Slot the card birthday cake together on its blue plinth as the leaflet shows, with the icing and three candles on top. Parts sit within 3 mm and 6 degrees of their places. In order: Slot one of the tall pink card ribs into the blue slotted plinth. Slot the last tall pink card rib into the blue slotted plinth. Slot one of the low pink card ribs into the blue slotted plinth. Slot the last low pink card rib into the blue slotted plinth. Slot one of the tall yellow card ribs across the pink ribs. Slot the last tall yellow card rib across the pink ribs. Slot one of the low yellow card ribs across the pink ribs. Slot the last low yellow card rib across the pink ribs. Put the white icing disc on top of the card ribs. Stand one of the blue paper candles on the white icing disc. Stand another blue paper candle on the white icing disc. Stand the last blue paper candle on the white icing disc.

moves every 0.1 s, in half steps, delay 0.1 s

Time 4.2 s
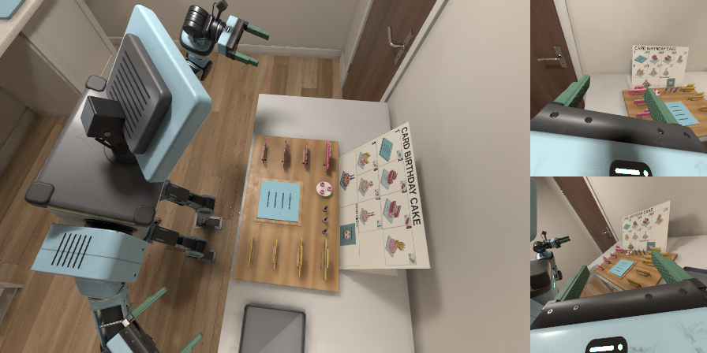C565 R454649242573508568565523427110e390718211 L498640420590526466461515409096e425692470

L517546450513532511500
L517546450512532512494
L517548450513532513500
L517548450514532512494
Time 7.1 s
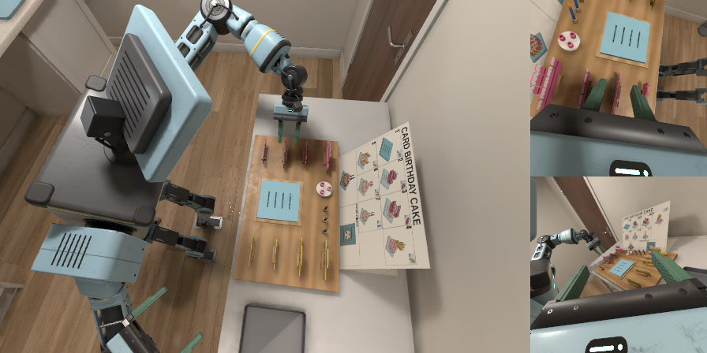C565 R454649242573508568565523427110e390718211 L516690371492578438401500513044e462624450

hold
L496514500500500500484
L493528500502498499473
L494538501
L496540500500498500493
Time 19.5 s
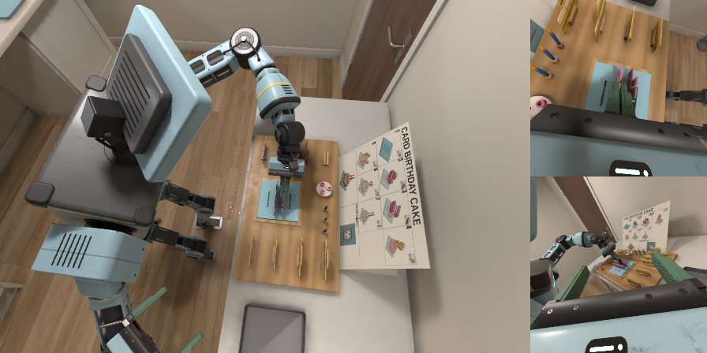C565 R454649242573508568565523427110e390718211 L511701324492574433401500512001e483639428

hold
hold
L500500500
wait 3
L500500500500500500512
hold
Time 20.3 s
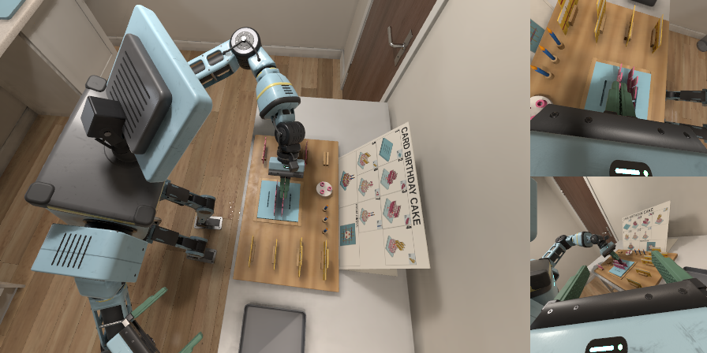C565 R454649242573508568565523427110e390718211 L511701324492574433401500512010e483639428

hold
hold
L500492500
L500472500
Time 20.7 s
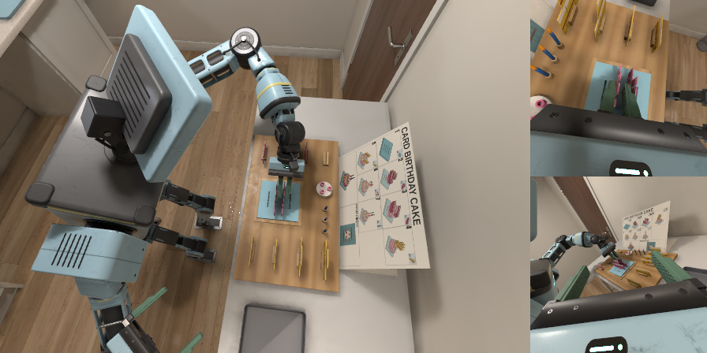C565 R454649242573508568565523427110e390718211 L511701324492574433401500512013e483639428

L508458514
L525464546502500499500
L539484574502500499506
L550502591
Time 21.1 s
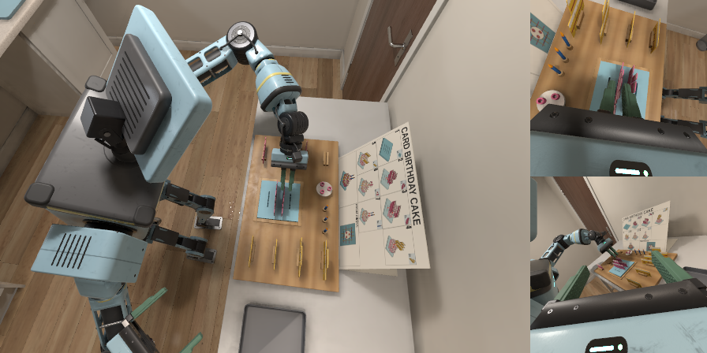C565 R454649242573507568565523427110e390718211 L514694330492575434401500512013e481637431

L553514597503500501516
L553518597
L553518594503500501510e484528535
L552518592503498501500e487528529
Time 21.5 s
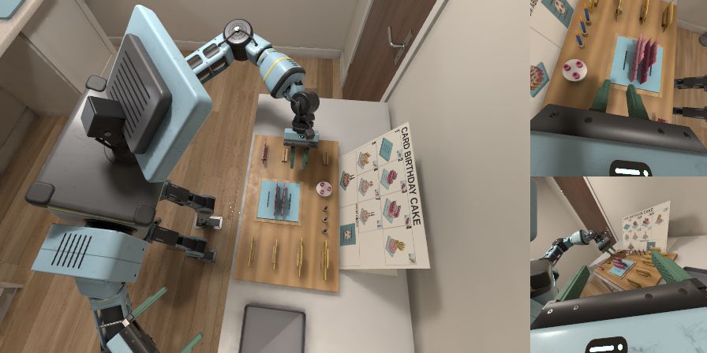C565 R454649242573508568565523427110e390718211 L525696351492575435401500512036e477642441

L545518583502498499505e492524521
L533514564502500499500
L521506539
L511504519
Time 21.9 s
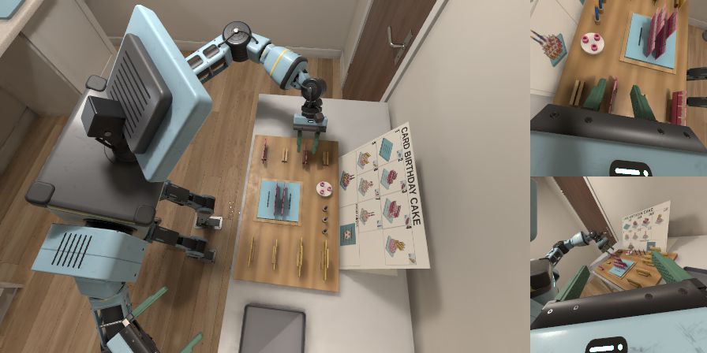C565 R454649242573508568565523427110e390718211 L534700367493576435401500511044e474647446

L506502506
L501502502
L500500500
hold
hold
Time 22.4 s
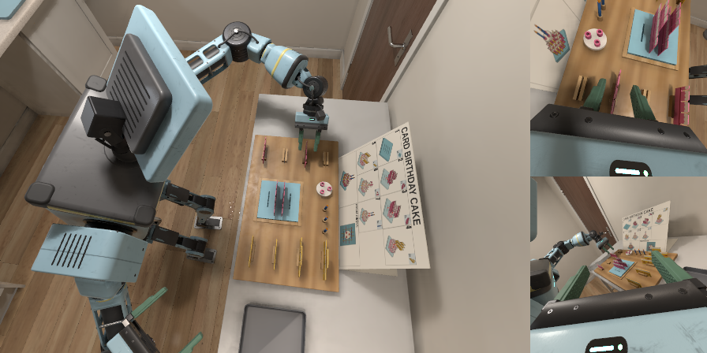C565 R454649242573508568565523427110e390718211 L535700368493576436401500511044e474647446

hold
L500516500502500499478
L499534498503500501470
L499544498
L500540500500500500500
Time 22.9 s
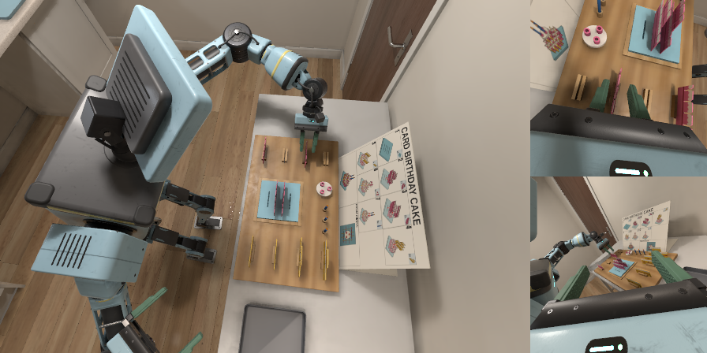C565 R454649242573508568565523427110e390718211 L534705368493577437401500511019e475649445

L499526503
hold
L500500500
L500500500500500500486
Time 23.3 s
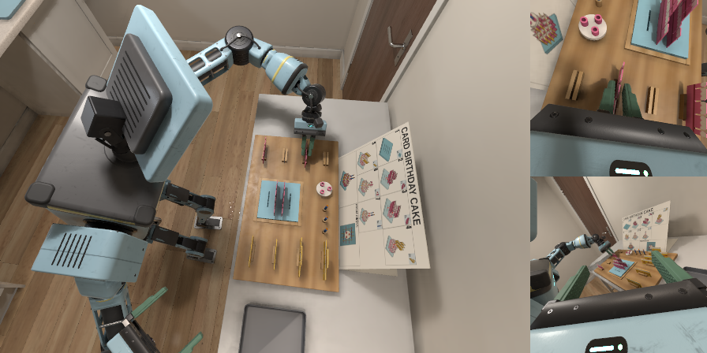C565 R454649242573508568565523427110e390718211 L534709368493577436401500511014e475650445

hold
hold
hold
L499496498
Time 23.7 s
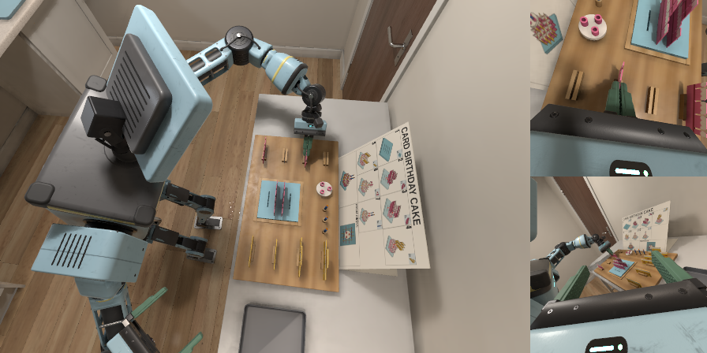C565 R454649242573508568565523427110e390718211 L534709368493577436401500511001e475650445

L500476496
L496458489
L483462456
L469480425
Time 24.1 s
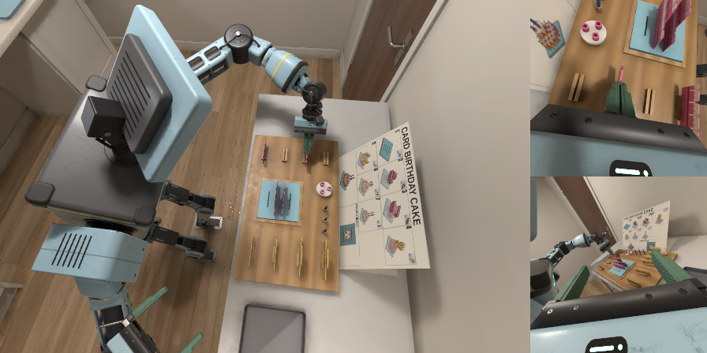C565 R454649242573508568565523427110e390718211 L534703366493577436401500511001e475647444

L464492405e520488467
L462498401e521488462
L460500401e525490455
L461500400e523482449
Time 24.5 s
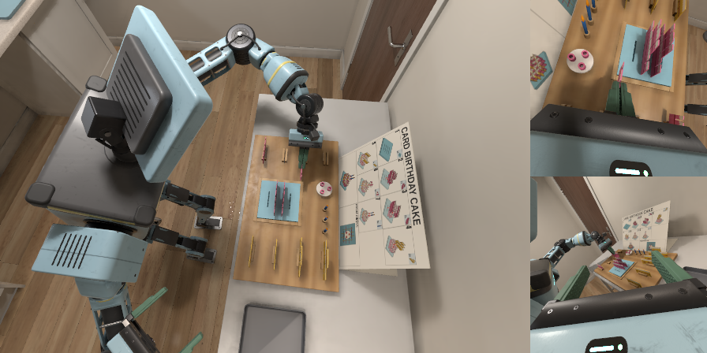C565 R454649242573507568565523427110e390718211 L526702346493577437401500511001e480644436

L462502404e522484447
L466502411e521496450
Re500500500 L473510435e518532468
L485516463e515556486
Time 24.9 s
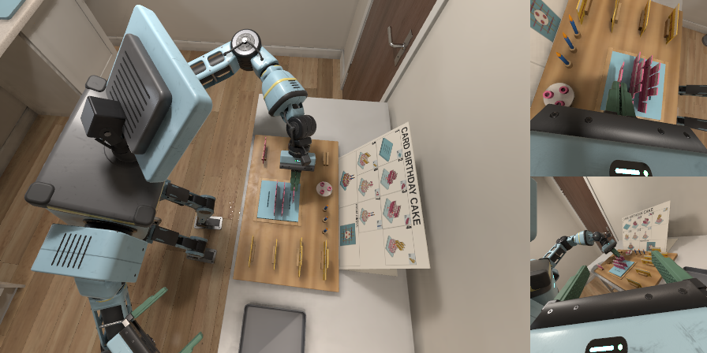C565 R454649242573508568565523427110e390718211 L519702326493577437401500512001e485644426

L495514484e508548498
L499506494e503526501
Le501514502
L499502498
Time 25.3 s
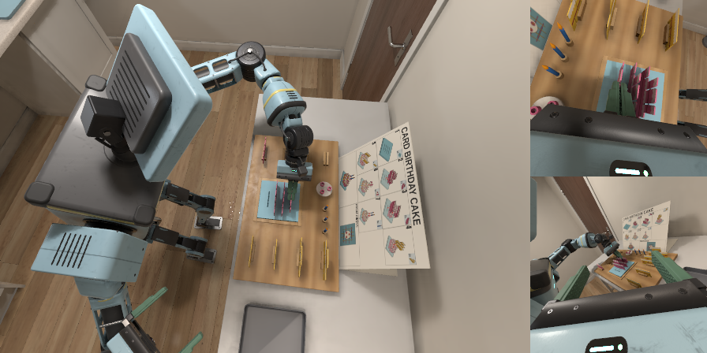C565 R454649242573508568565523427110e390718211 L517704323493577436401500511001e486651426

hold
hold
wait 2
L500504500
L499508498497500499500
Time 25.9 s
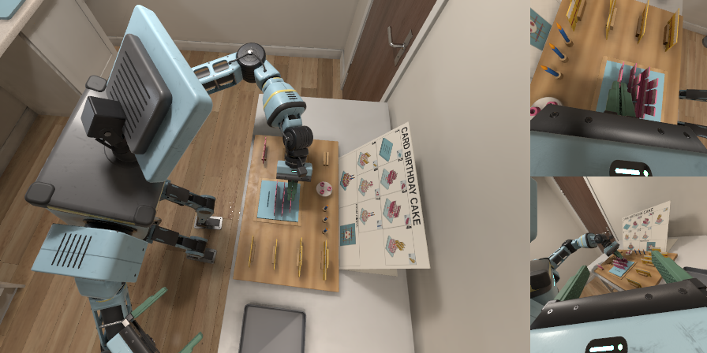C565 R454649242573508568565523427110e390718211 L517705322493577436401500511001e486652426

L499510498
L500510500
L500510500
L500512500
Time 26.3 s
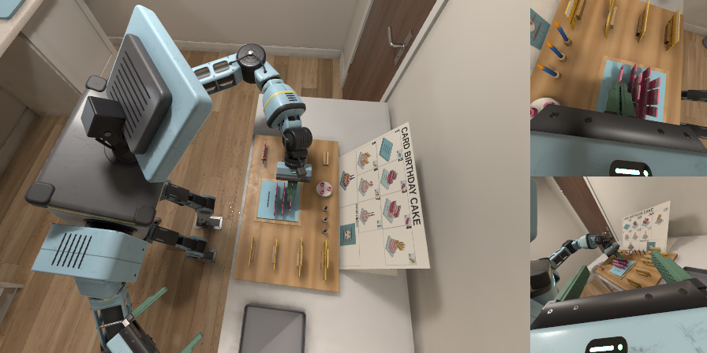C565 R454649242573508568565523427110e390718211 L517706322493576435401500511001e486653426

L500516500
L500516500
L502492499
hold
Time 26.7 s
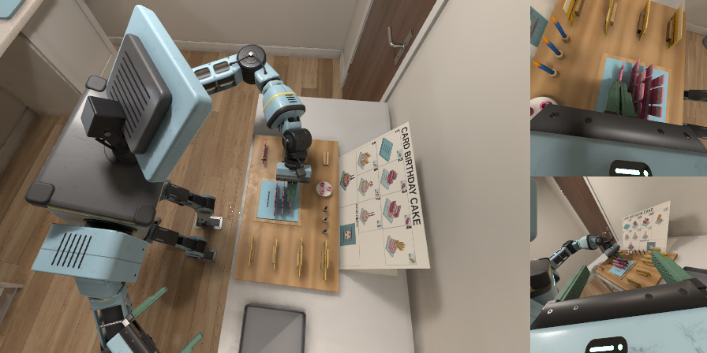C565 R454649242573508568565523427110e390718211 L517708322493576435401500511001e486654426

hold
hold
hold
hold
L500494500
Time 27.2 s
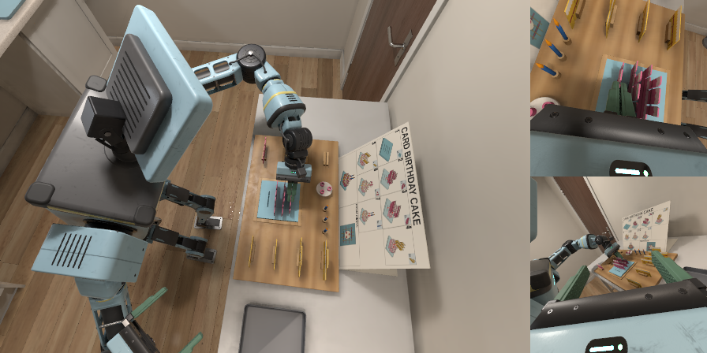C565 R454649242573508568565523427110e390718211 L517707322493576435401500512001e486653426

L500490500
L500490500
hold
L500498500
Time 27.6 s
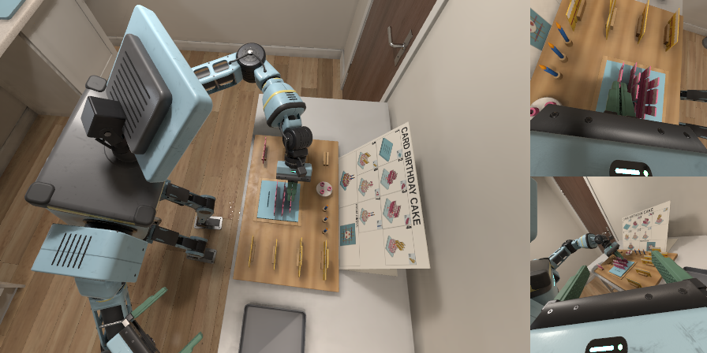C565 R454649242573508568565523427110e390718211 L517705322493576435401500511001e486652426

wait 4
L500502500
L500504500501502502500e502510496
L500506500e502516499
L499508498e502512496
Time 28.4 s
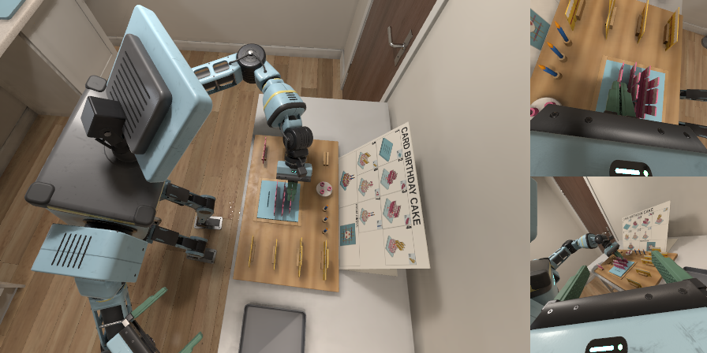C565 R454649242573508568565523427110e390718211 L517706322492576436401500512001e486653426

L500510500e500506500
L500510500e500508500
L500512500e499510503
L502510499e502508496
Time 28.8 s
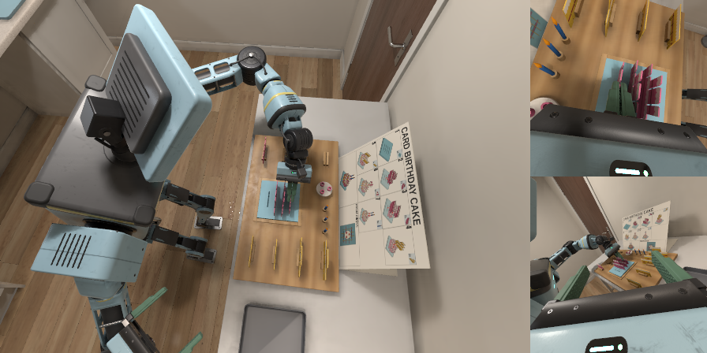C565 R454649242573508568565523427110e390718211 L517708322492576436401500512001e487655426

L500506500e500506500
L500504500
hold
hold
L500500500
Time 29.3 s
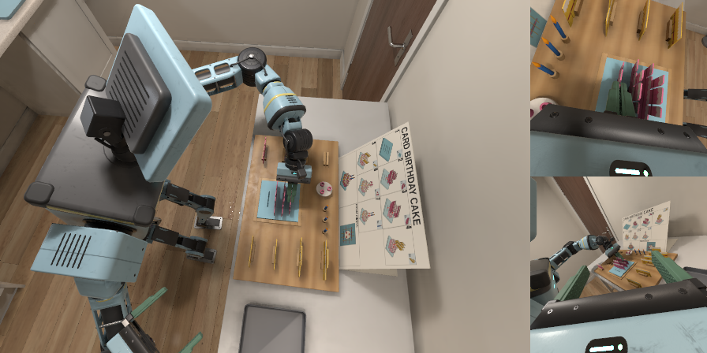C565 R454649242573508568565523427110e390718211 L517708322492576436401500512001e487656426

hold
hold
hold
L500500500500500500512
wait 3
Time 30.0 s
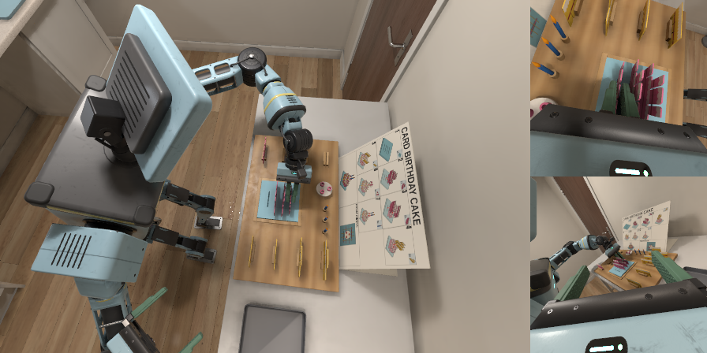C565 R454649242573508568565523427110e390718211 L517708322492576436401500512013e487656426

L500492500
L500470500
L498444504e494456506
L494422513
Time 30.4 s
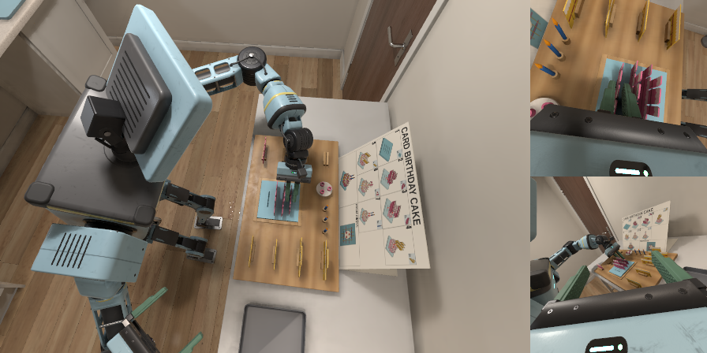C565 R454649242573508568565523427110e390718211 L517706322492576436401499512013e486654426

L485426534502500499500
L473466567
L462500592504500500508
L456518603504500500500
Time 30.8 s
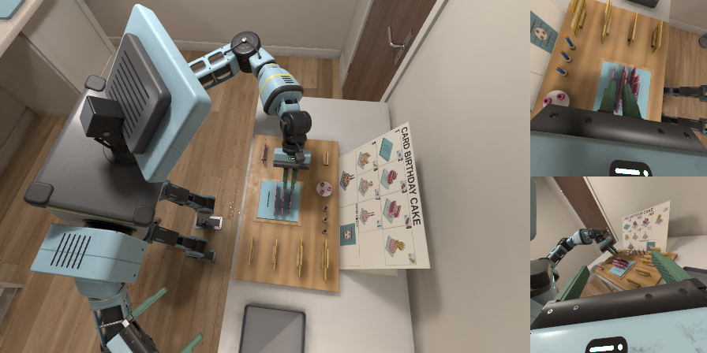C565 R454649242573507568565523427110e390718212 L513693333492577437401500512013e479645438

L456518603504500500515e441512589
L458518602504500500500e436520584
L458518602504500500509e430520579
L458518602504502500500e426522574
